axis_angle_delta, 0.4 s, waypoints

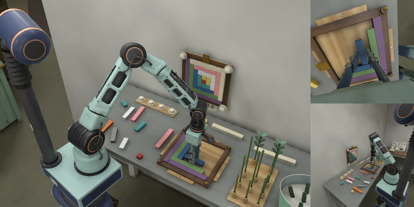R 410 -241 40, -4 -1 -100, -98 -17 4, 31. Base. Camera -401 -804 1205, 54 53 -65, 68 -73 -3

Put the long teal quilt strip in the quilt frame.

position: -0.9 -0.2 0.5; rotation: -0.18 0.98 0.01 8.1
base: 0.0 0.0 0.0
